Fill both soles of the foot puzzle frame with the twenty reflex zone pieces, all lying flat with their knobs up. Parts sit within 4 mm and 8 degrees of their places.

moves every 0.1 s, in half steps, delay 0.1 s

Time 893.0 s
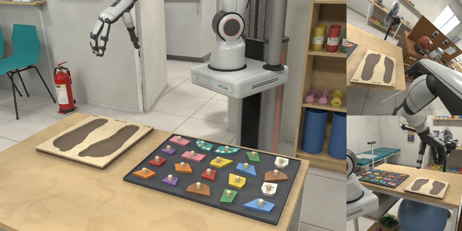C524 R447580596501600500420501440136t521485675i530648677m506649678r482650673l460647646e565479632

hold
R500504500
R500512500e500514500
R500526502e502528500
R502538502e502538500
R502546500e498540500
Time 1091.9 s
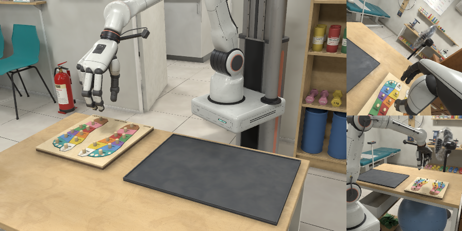C524 R444606523498600498457498410065t521524677i534609679m509610678r486557594l470555584e536520616

hold
hold
hold
hold
hold
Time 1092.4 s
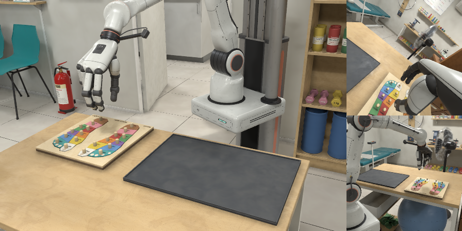C524 R444606523498600498457498410065t521524677i534609679m509610678r486557594l470555584e536520616

hold
hold
hold
hold
hold
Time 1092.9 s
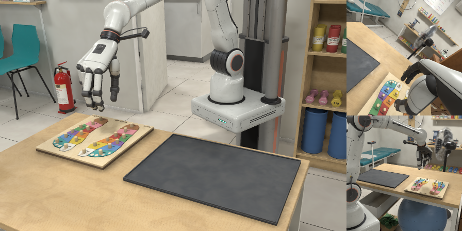C524 R444606523498600498457498410065t521524677i534609679m509610678r486557594l470555584e536520616

done
